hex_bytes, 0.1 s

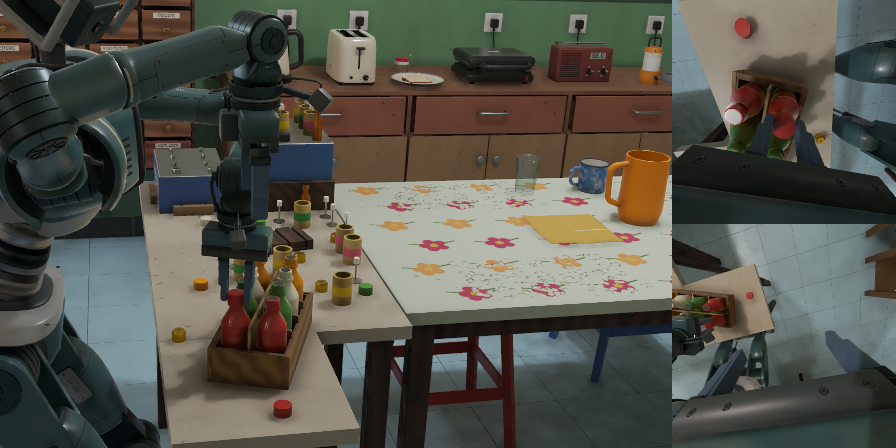R -89 410 1193, 0 100 0, 20 0 -98, 110. L -136 686 1474, -1 100 0, -99 0 13, 29. Base. Camera 838, 2 35 94, 100 -5 0

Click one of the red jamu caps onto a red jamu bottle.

8008008008008008000008008008007F98047FFA07800800800
